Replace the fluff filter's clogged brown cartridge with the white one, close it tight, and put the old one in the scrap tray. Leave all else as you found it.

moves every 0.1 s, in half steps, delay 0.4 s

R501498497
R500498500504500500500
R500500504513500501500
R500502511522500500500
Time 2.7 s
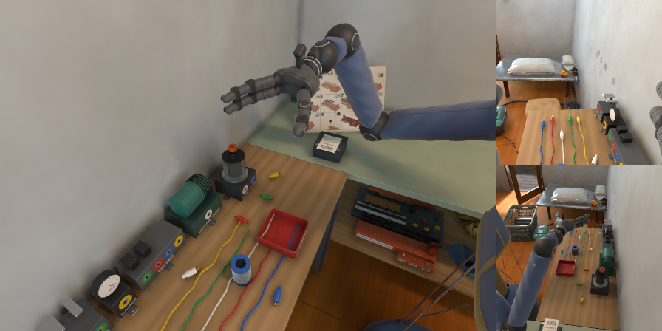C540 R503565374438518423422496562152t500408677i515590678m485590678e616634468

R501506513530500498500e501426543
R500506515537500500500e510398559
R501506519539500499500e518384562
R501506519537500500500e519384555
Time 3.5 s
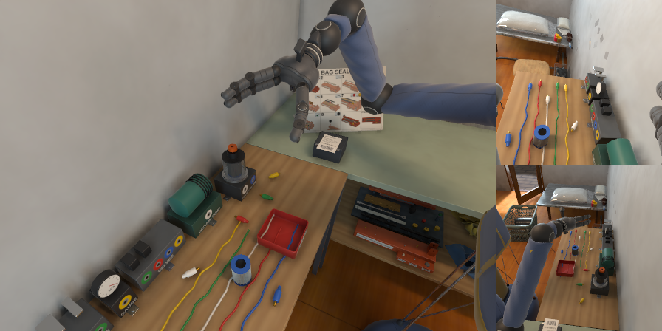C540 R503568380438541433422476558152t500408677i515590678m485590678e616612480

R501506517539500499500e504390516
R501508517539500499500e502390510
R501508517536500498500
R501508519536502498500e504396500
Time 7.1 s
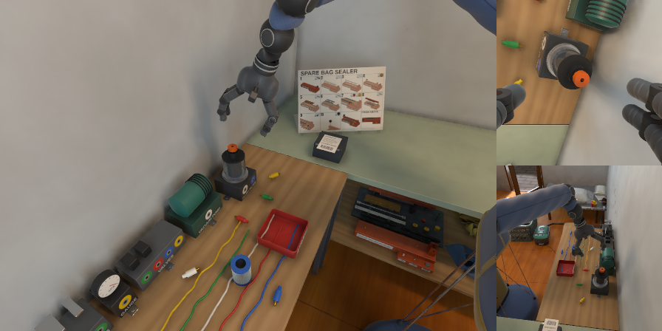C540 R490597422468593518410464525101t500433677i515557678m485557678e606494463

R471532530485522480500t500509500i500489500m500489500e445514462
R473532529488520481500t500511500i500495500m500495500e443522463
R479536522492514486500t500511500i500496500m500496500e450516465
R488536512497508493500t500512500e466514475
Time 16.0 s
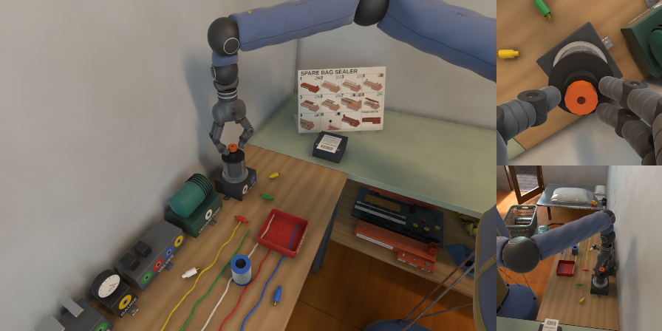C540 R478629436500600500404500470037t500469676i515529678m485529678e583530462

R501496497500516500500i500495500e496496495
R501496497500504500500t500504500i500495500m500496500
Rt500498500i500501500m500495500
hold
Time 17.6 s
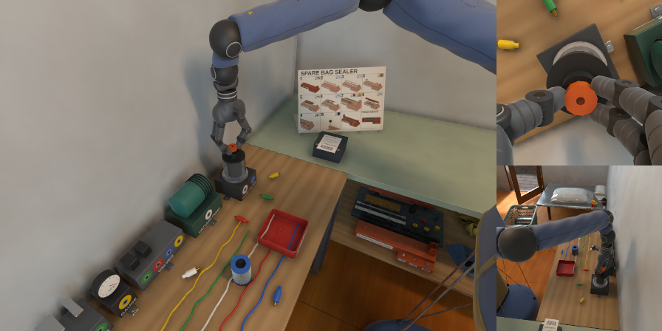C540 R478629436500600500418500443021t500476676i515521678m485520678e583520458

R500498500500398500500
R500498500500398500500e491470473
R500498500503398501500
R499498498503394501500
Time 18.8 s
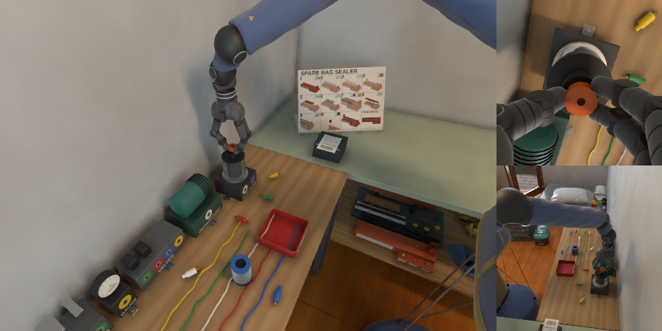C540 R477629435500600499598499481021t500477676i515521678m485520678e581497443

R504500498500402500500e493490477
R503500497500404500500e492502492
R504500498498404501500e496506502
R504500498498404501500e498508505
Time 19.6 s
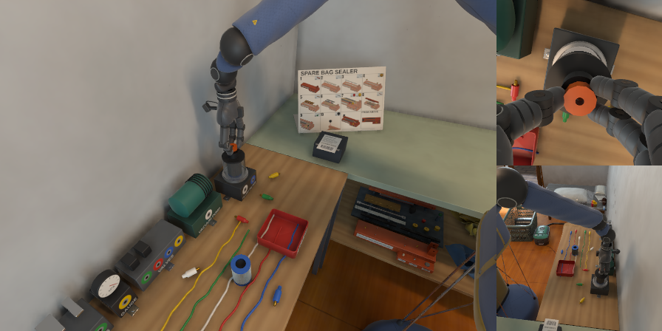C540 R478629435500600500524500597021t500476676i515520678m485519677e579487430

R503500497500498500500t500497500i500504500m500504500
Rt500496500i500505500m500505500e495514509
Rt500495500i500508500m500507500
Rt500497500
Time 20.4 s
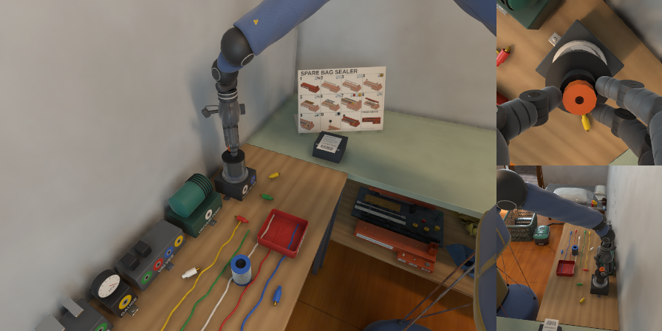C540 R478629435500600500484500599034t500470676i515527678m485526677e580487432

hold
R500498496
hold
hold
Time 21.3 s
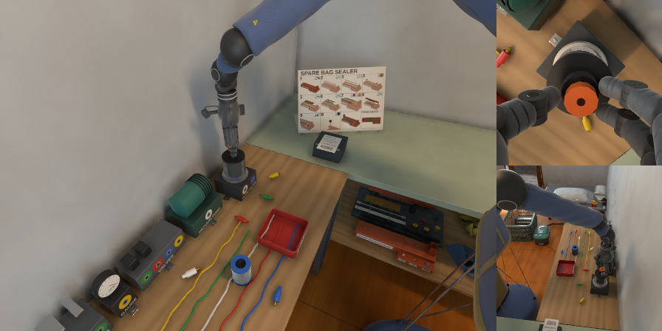C540 R478629435500600500488500599037t500469676i515529678m485529678e580488432

R498498496500608500500
R499498498500608500500
R499498498502604499500
R499498498502606499500e493542520
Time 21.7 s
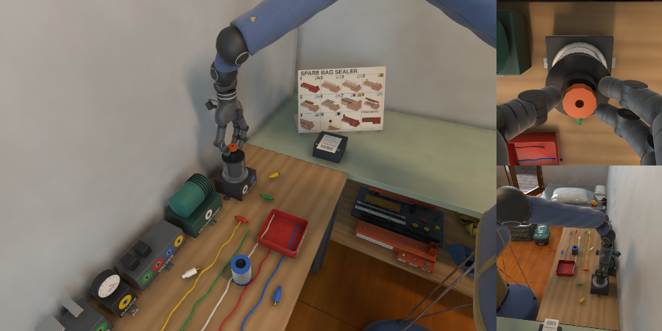C540 R478629435500600500562500578037t500469676i515529678m485529678e581496442

R501498497500602500500
R502496499500604500500
R502498499500602500500
R502498499502602499500e492536512
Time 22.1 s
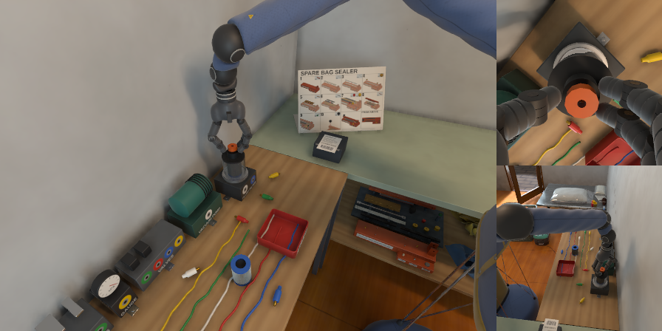C540 R477629435500600500600500509037t500469676i515529678m485529678e582505449

R501498497501600497500
R501496497500600500500
R503500497500600500500
R504498498500598500500e496532510
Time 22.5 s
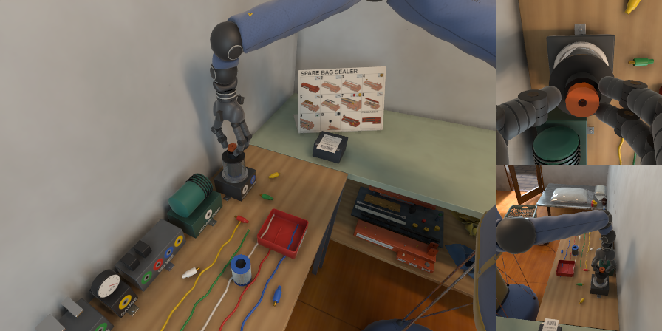C540 R477629436499600500577500436037t500469676i515529678m485529678e582513455

R501498497500596500500
R500496496500598500500
R502498495500596500500
R503498497500596500500e493524503
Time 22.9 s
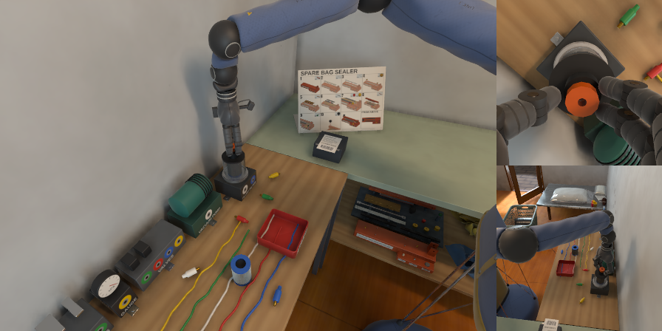C540 R478629436500600500512500401037t500469676i515529678m485529678e582521459

R503498497502596499500
R501498493500596500500
R502498495500596500500e493528503
R500496496500594500500i500499500m500498500e493514499
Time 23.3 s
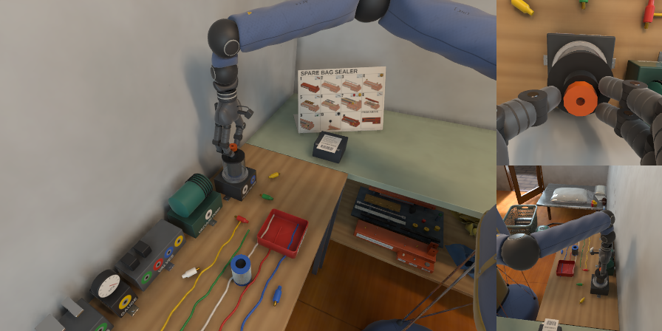C540 R478629436500600500435500424037t500469676i515529678m485529678e583527461

R500498494500594500500t500504500i500495500m500494500e491506495
R500498496500592500500e494504496
R500496496500580500500t500504500i500495500m500494500e494504496
R500496496500550500500t500499500i500495500m500494500e496498495
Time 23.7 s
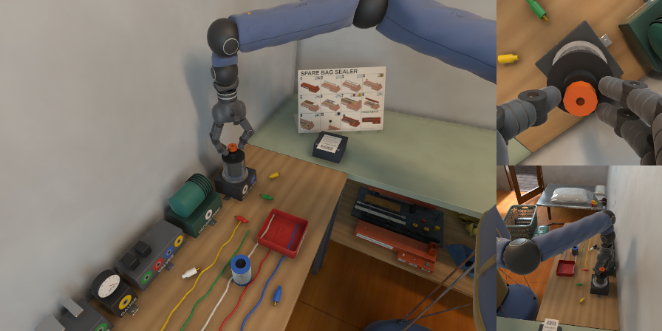C540 R478629436500600500403500478037t500469676i515529678m485529678e582531463

R500498496500522500500t500499500i500495500m500494500
R501498497i500495500m500499499
Ri500495500
R501498497500500500500i500495500
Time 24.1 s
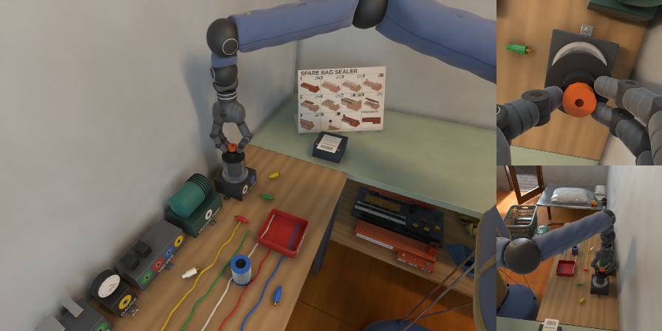C540 R478629435500600500408500539028t500473676i515524678m485523678e582531462

Ri500498500m500499500
Rt500505499i500496498m500495499
R503498497500478500500t500511497i500492497m500491498e496482491
R504498498500438500500t500516495i500488495m500488496
R504496498500410500500t500514495e496470486
R502498499500404500500t500514495i500487495m500488496
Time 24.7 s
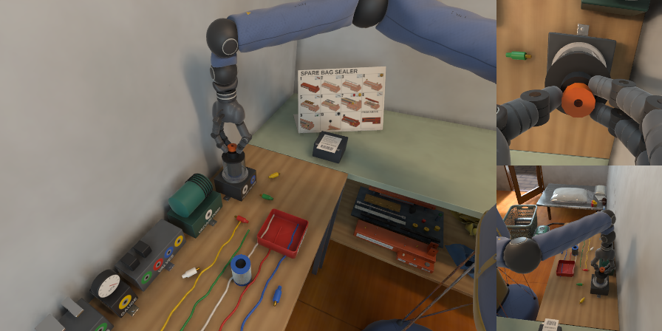C540 R478629435500600500410500544026t500472676i515519679m485522678e582530462

R502496499500404500500
R503496501500404500500t500512496i500489496m500490496e496476484
R501498502500402500500t500514495i500487496m500488496
R501498502502398499500
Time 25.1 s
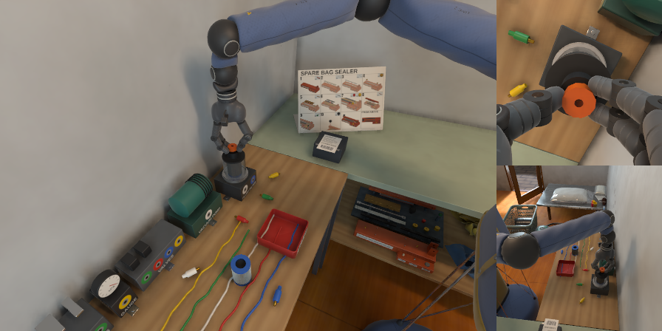C540 R478629435500600500400500506022t500475676i515518678m485520678e582525460

R501496502502396499500e493470479
R499498503500396500500i500486495
R499498503501398502500e493470477
R499498503503398501500
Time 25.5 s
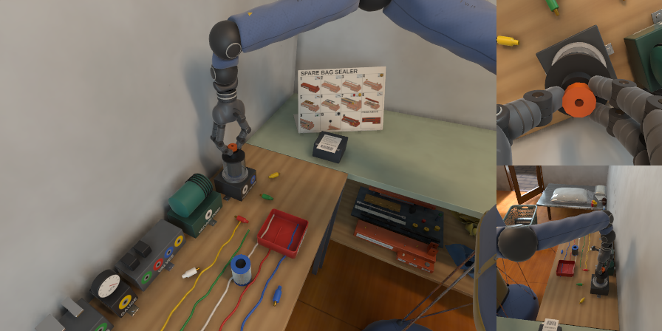C540 R478629435500600499421499438021t500475676i515519678m485520678e583519458

R499498503503396501500
R496498502501396502500e491464469
R496498502501394502500
R498498501503392501500
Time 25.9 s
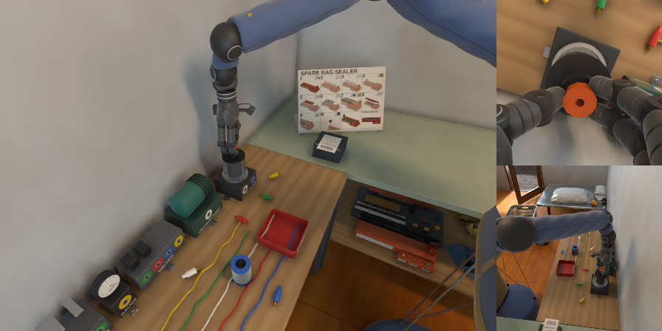C540 R478629435500600499496499400021t500476676i515519678m485520678e582510453

R497498499501392502500
R497498499501392502500
R497498499502392504500e492464460
R499498498501392502500
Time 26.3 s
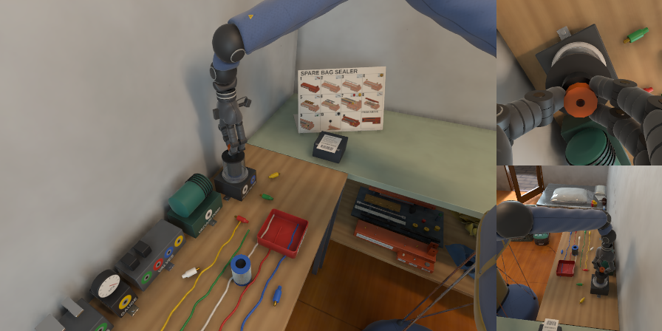C540 R478629435501600499560499420021t500476676i515519678m485520678e581503448

R499498498501390502500
R499498498499394503500
R501496497499398503500
R501496497499402503500e494488481
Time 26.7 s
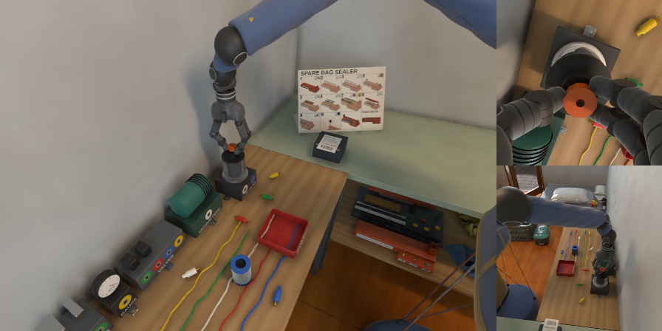C540 R478629435501600500599499488021t500476676i515519678m485520678e580495440

R500498496499404503500e496500495
R503498497498406501500e497506503
R503498497500406500500e498508505
R503498497500408500500t500512496i500489496m500490496e498508505
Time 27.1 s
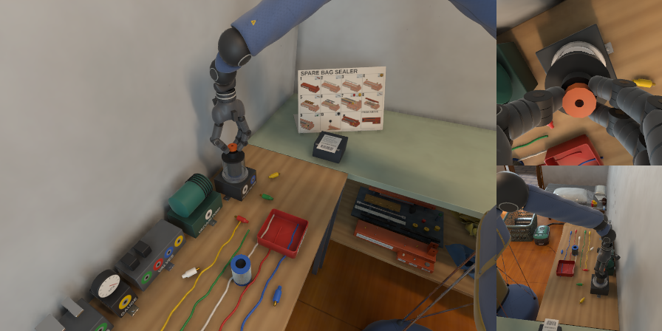C540 R478629435501600500578499562021t500475676i515518678m485520678e579488431

R503496497498436501500t500505499i500495499m500496499e497510508
R503498497498466501500t500499500i500501500m500501500e498512510
R503498497500486500500t500498500i500502500m500502500
Rt500497500i500503500m500503500
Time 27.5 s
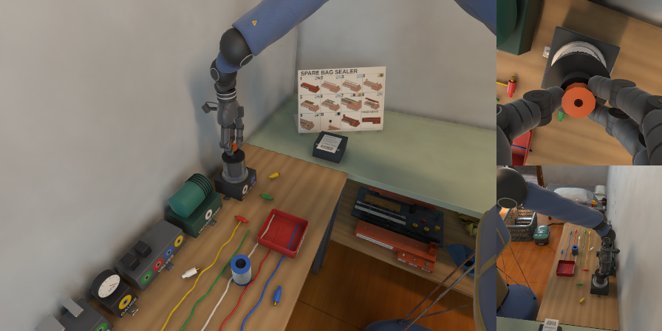C540 R478629435500600500517500599021t500475676i515518678m485519678e579487430

R502498495t500496500i500504500m500504500
Rt500495500i500510500m500509500
Rt500498500i500510500m500507500
Rt500501500i500507500
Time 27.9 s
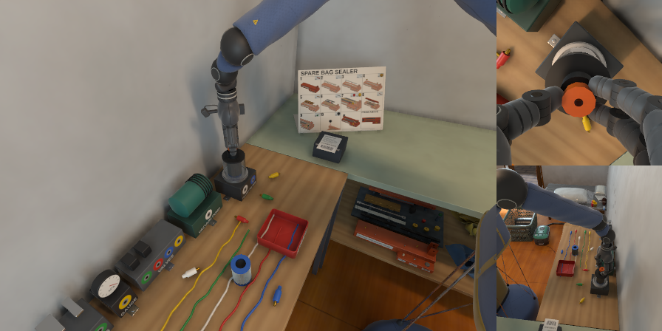C540 R478629435500600500485500599024t500473676i515519678m485521678e580487431

R501498497500508500500i500502500e495520515
R499498498500544500500t500501500i500499500e500536537
R499498498500584500500
R497496499500604500500
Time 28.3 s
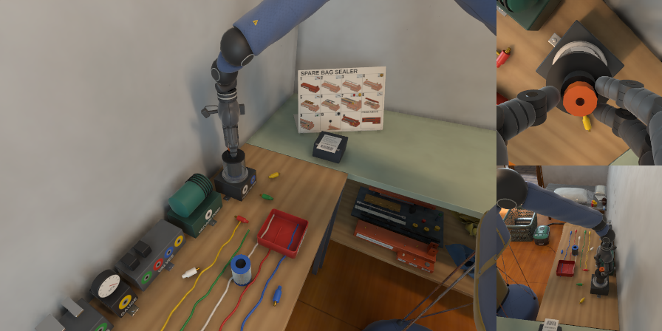C540 R478629435500600500485500599037t500468676i515528678m485528678e580487431

R497496497500604500500
R498496496502604499500
R500498496502604499500
R499498498502608499500
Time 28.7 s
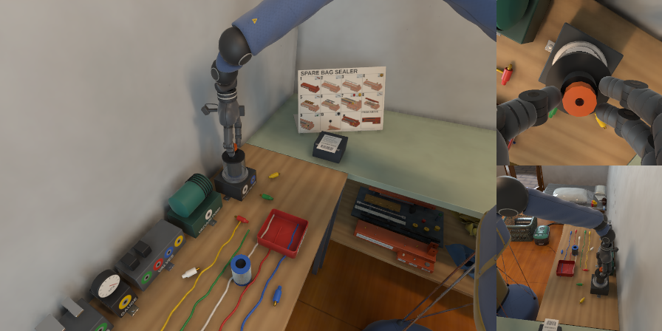C540 R478629435500600500518500598037t500470676i515529678m485529678e581492437

R499498498500606500500
R499498498500604500500e495542524
R500498500500606500500
R501498497502602499500
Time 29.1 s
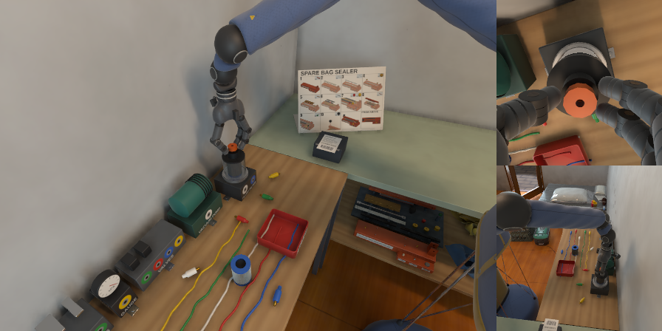C540 R478629435500600500582500557036t500470676i515529678m485529678e582500446

R502498499502602499500
R499498498500600500500e495536513
R501498497500600500500
R504498498500600500500
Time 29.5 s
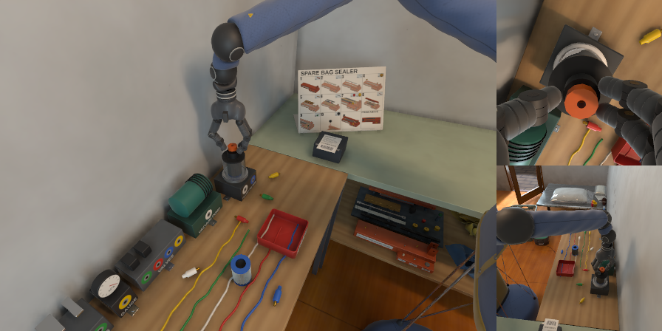C540 R477629436500600500598500480036t500470676i515529678m485529678e582509452

R503498497500600500500
R501498497499600498500e492532508
R500498496499600498500
R502496495502598499500
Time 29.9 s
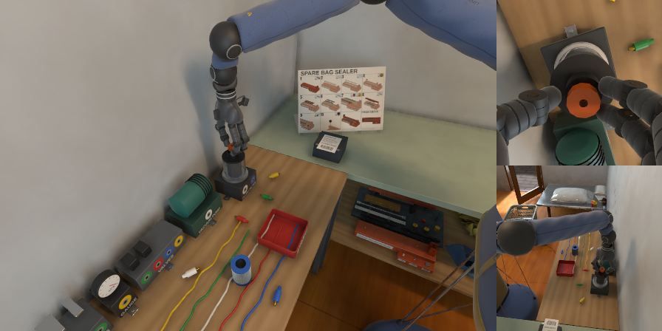C540 R477629436500600500556500417036t500470676i515529678m485529678e582516456

R503498497502596499500
R503498497500596500500e497530508
R503498497500596500500
R502498495500594500500
